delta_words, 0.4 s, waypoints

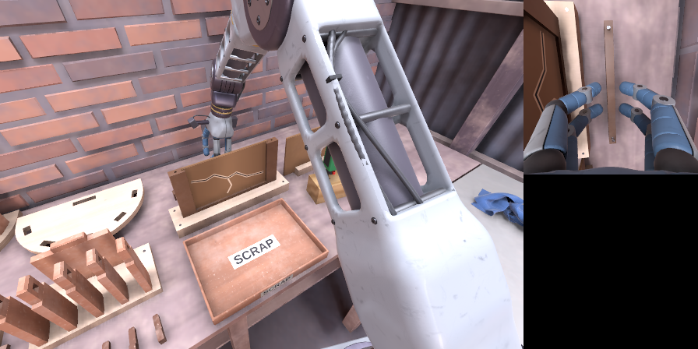R -150 453 610, -24 97 -2, -50 -11 86, 25, tips 19 -21 146, 18 20 146, -18 20 146, -18 -20 146. Base. Head -12 41. Camera 581, 0 66 75, 100 0 0

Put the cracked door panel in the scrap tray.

R right 31 up 100 near 54 tipaway 1 tipright 10 open 2t500499501i500501501m500501500r500499501 B500500500 E501500
